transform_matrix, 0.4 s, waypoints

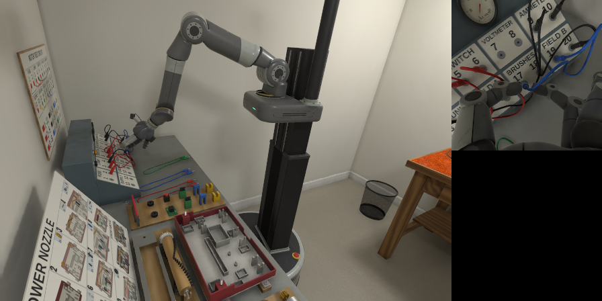R 733 -142 81, 69 -14 -71, -43 -87 -24, 16, tips 0 -21 158, 30 124 157, 0 19 160, -30 125 156. Base. Camera 570 1034 609, -26 -87 -43, -96 26 6
matrix: 0.582 -0.425 0.694 0.733 -0.469 -0.872 -0.141 -0.142 0.664 -0.244 -0.706 0.081; gripper: 0.016; thumb: 0.000 -0.021 0.158; index: 0.030 0.124 0.157; middle: 0.000 0.019 0.160; ring: -0.030 0.125 0.156
base: 0.000 0.000 0.000

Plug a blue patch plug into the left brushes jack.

matrix: 0.581 -0.425 0.694 0.734 -0.470 -0.872 -0.140 -0.142 0.665 -0.244 -0.706 0.082; gripper: 0.006; thumb: 0.000 -0.016 0.158; middle: 0.000 0.013 0.160
